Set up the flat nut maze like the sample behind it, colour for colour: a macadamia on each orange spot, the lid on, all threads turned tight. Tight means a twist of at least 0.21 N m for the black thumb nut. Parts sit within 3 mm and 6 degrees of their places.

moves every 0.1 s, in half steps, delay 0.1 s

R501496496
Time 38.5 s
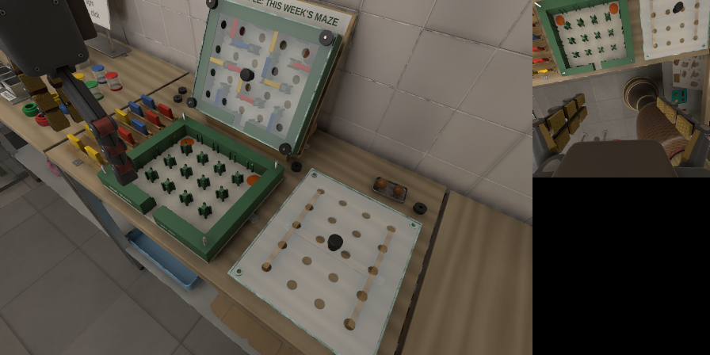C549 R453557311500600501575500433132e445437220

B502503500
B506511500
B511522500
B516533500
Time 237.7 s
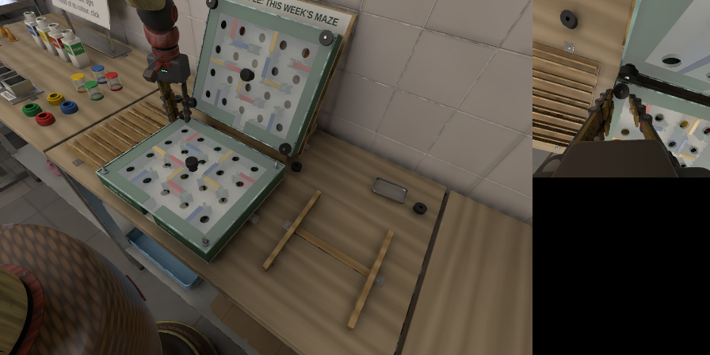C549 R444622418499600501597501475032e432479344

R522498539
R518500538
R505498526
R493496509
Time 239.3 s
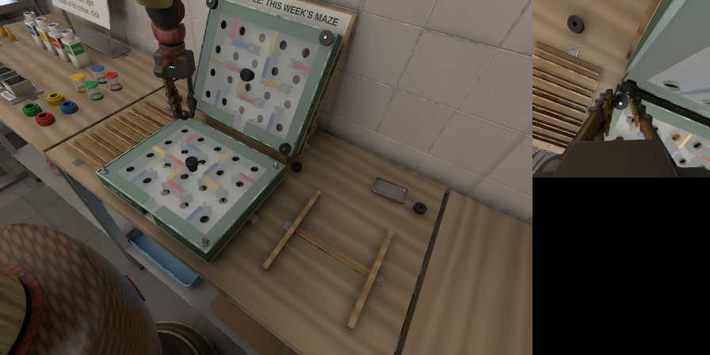C549 R446622424499600500599501489032e434483347

R498494494502476499500
hold
hold
hold
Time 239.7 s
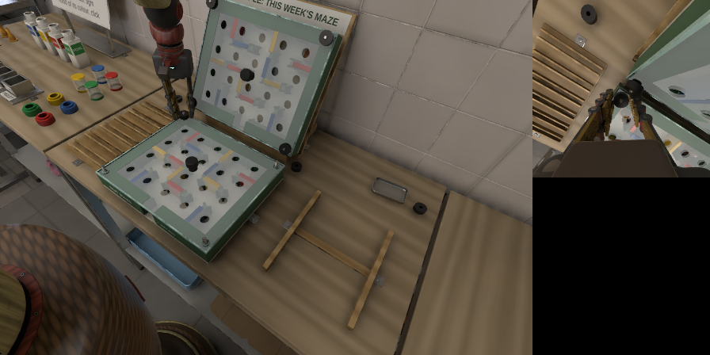C549 R445622423499600500600501503032e433482347

hold
hold
R499496498
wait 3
R501496496500500500468
R501496496500502500500
hold
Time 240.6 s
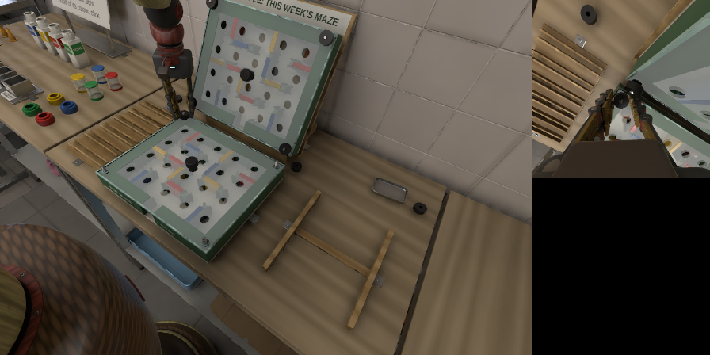C549 R445622423499600500600501503032e433482347

R499496498500504500500
R499496498500510500500
R499496498500516500500
R499496498500518500500
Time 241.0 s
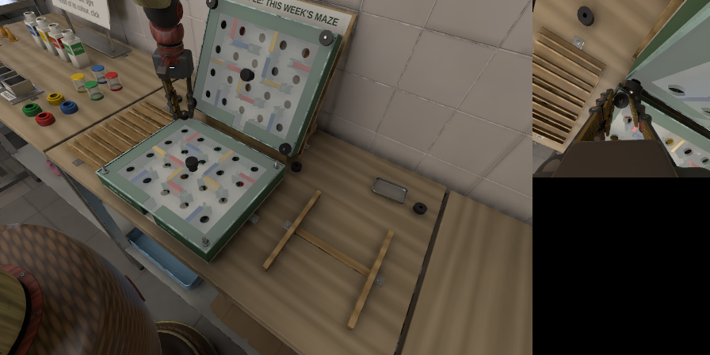C549 R445622423499600500600501498030e433482347

R501496496500518500500
hold
hold
R499496496500504500500
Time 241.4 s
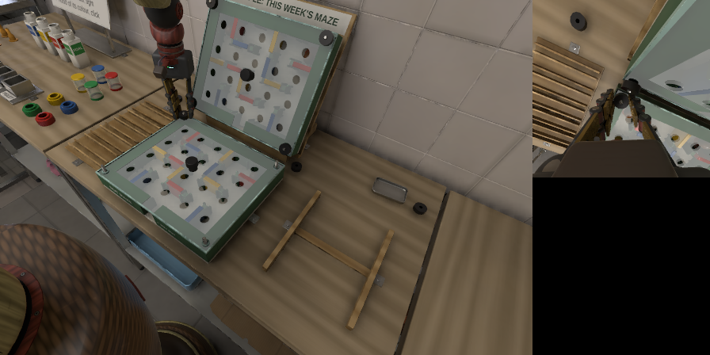C549 R445622424499600500599501489029e433482347

hold
hold
R499496496501502502515
hold
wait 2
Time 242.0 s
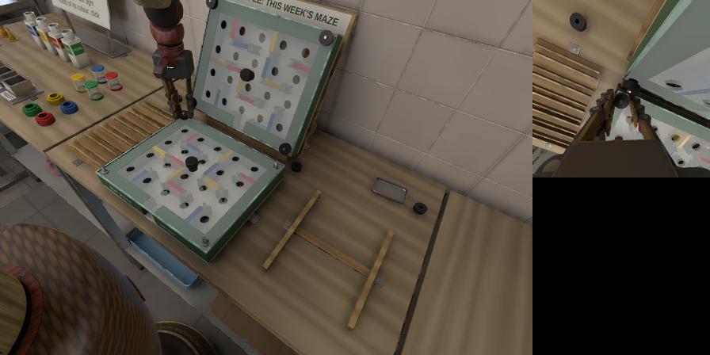C549 R445622424499600500599501488028e433482347

hold
R501496497
R501492497
R501474497
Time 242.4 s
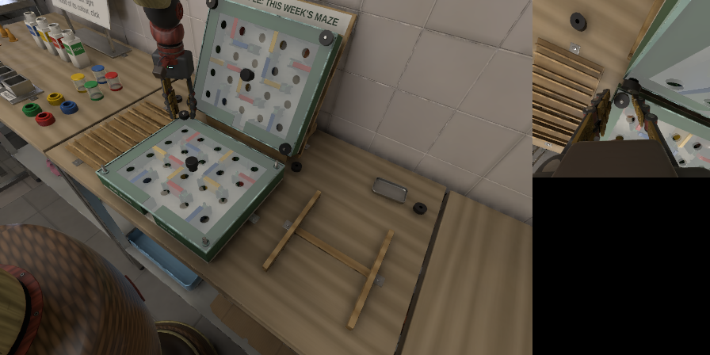C549 R445622423498600500599502488044e433482347

R497452497
R482444496
R463452496500498500500
R451472506
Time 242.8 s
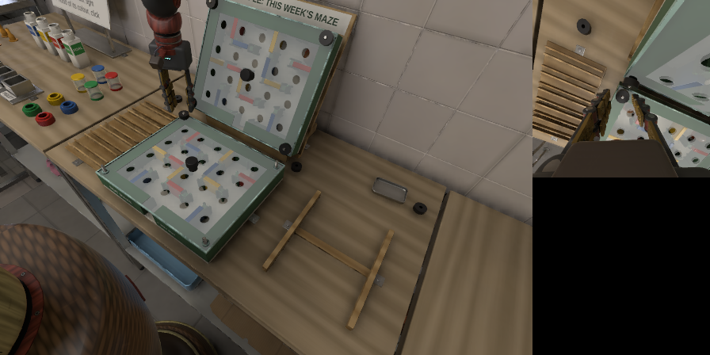C549 R444615423498600501599502488044e432477344

R452490525500496500500
R458498557500494500500
R468498585500492500500
R479498603500492500500
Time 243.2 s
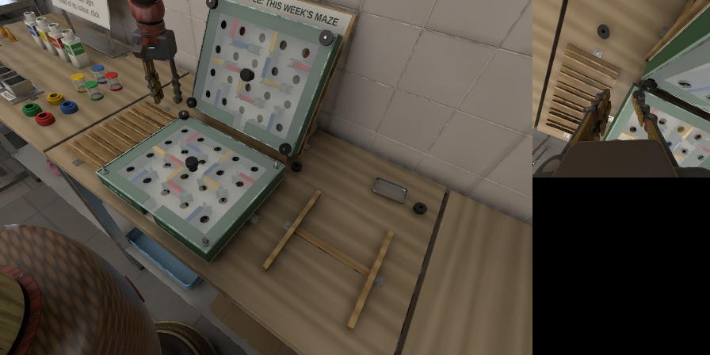C549 R434612429499600500600501491044e427479347

R485502607500490500500
R489508597503492501500
R490516582503492501500
R493528564
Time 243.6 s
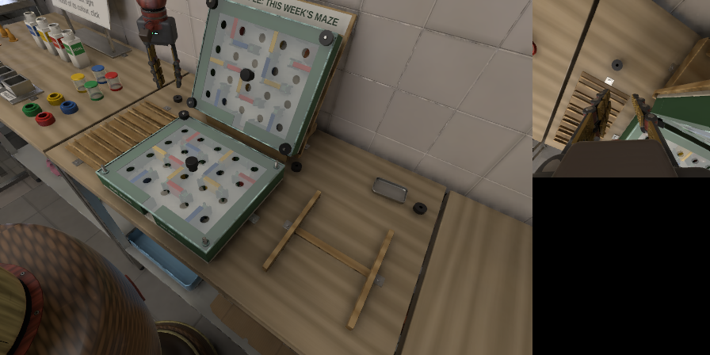C549 R430613452499600499600501497044e425494360

R494540551502494499500
R497554535
R498560524502496499500
R500552511
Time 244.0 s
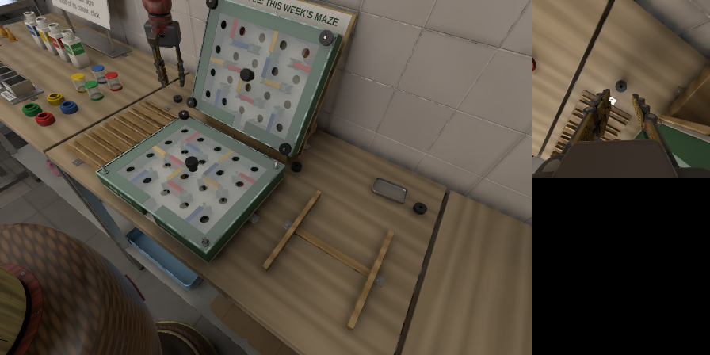C549 R429622464499600499600501501044e425511368

R500538500
R501516496504500501500
hold
hold
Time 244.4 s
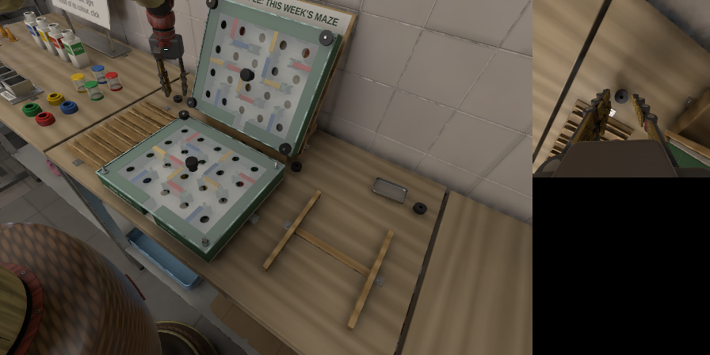C549 R428631466499600499600501502044e425518370

R501496497
hold
hold
hold
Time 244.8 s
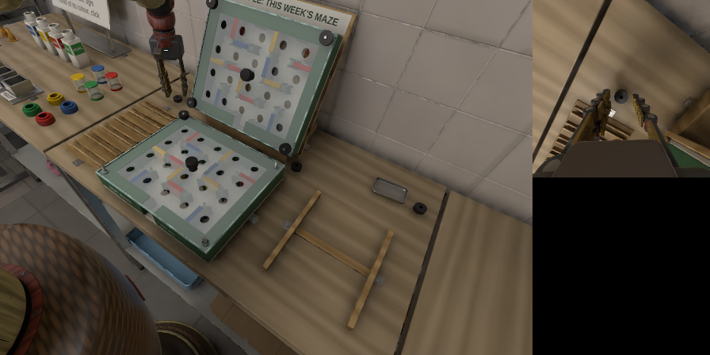C549 R429631466499600500600501502044e425518370

hold
hold
R501504496
R501512496
R501520496
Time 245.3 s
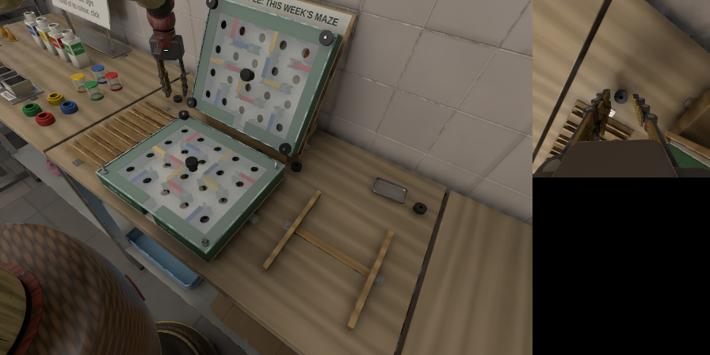C549 R429631466499600500600501502044e425518370

R499520496
R498516494
R499508496
R501502496
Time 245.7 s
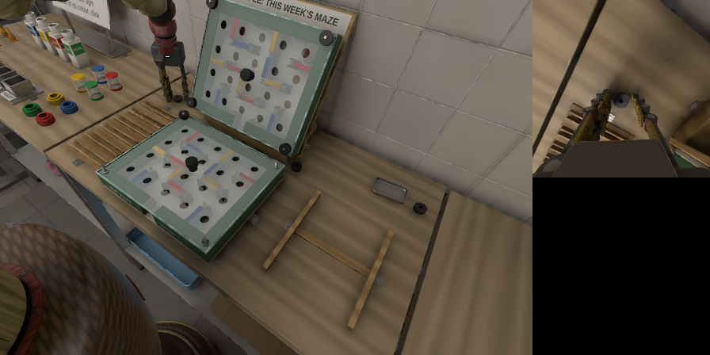C549 R428636466499600500600501502044e425522371

hold
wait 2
R501494496500500500479
hold
hold
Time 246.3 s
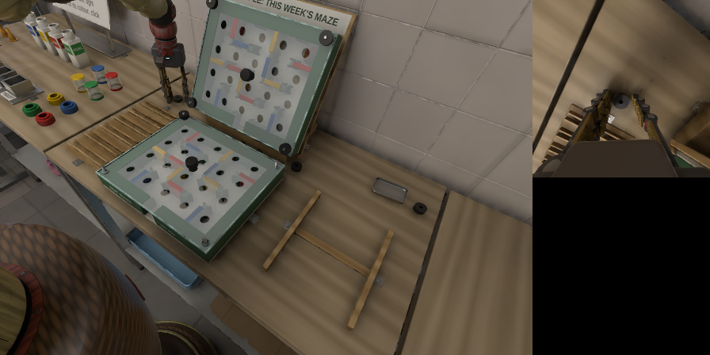C549 R429637466499600500600501502044e425522371

R499496496
hold
hold
hold
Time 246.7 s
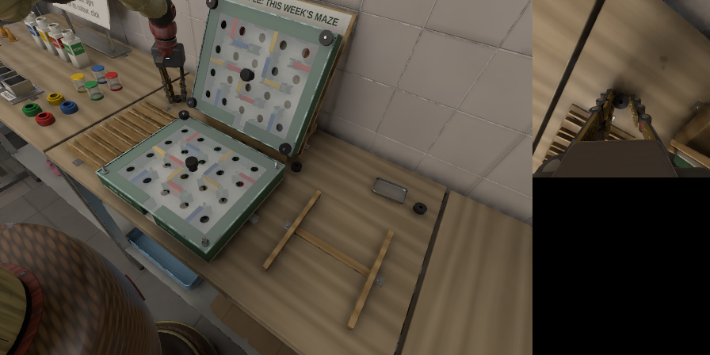C549 R428637466499600500600501502029e425522371

hold
R501482496
R501460496
R499430492
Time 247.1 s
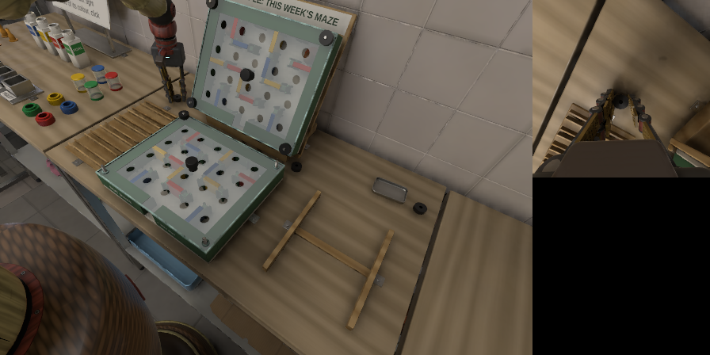C549 R428636466499600500600501502029e425522371

R498408484
R493402468
R488414449
R482436426
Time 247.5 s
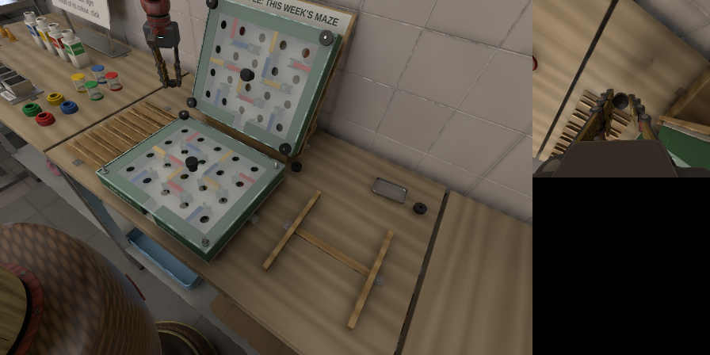C549 R428618462499600501600501502029e424507366

R480456407
R476472390498502501500
R472486376498504501500
R469494369497504499500
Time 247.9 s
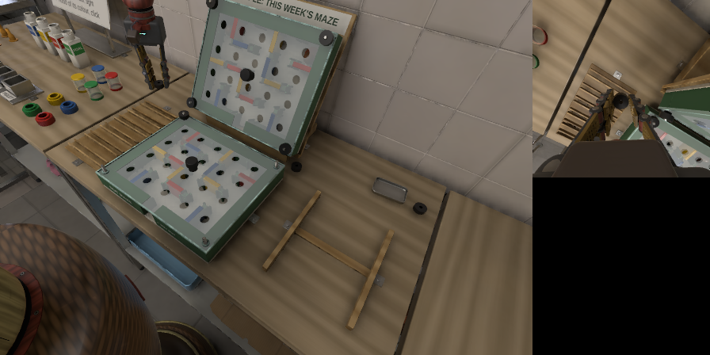C549 R423611442499600501600501501029e422486354

R470496366
R470496366497502499500
R471496368498504501500
R471496368
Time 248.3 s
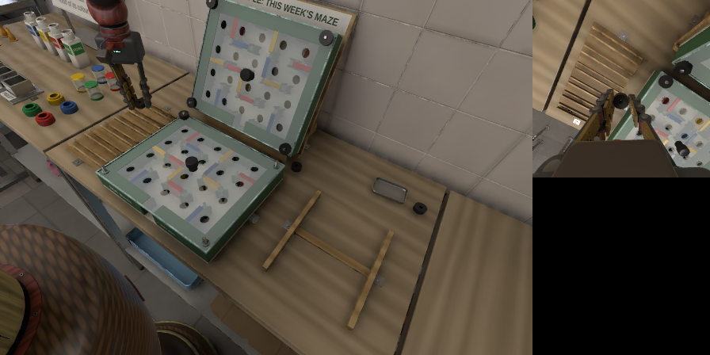C549 R417611414500600501600500499029e418471339

R471496368498504501500
R471498368
R470498371497502499500
R474502382496502499500
